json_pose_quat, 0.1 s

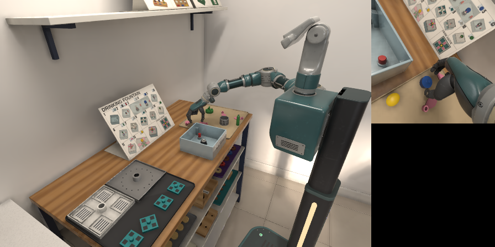R 631 -68 937, 0 -1 -100, 74 68 0, 54, tips 15 13 125, 24 81 125, 6 81 126, -10 40 66, -22 39 60. Base. Camera -138 830 1565, 61 -63 -48, -73 -68 -3
{"arm": {"position": [0.631, -0.068, 0.937], "rotation": [0.001, 0.403, 0.915, -0.003], "gripper": 0.054, "thumb": [0.015, 0.013, 0.125], "index": [0.024, 0.081, 0.125], "middle": [0.006, 0.081, 0.126], "ring": [-0.010, 0.040, 0.066], "little": [-0.022, 0.039, 0.060]}, "base": [0.000, 0.000, 0.000]}

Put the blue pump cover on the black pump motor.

{"arm": {"position": [0.632, -0.069, 0.935], "rotation": [0.000, 0.404, 0.915, -0.002], "gripper": 0.053, "index": [0.024, 0.082, 0.125], "little": [-0.021, 0.039, 0.059]}}
